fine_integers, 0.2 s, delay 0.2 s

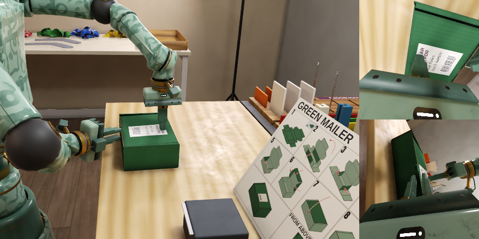R 385 -36 81, 76 64 -13, 17 0 99, 15. L 530 -18 95, 3 -2 -100, -100 0 -3, 0. Base. Camera 357 -1014 542, 20 90 -39, 98 -20 4
38549,-3552,8135,9641,18133,16660,1510,53006,-1833,9466,-22100,22199,-629,0,0,0,0

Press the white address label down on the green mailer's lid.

38518,-3542,8152,9651,18143,16652,1510,53019,-1826,9033,-22085,22178,-681,0,-11,13,2
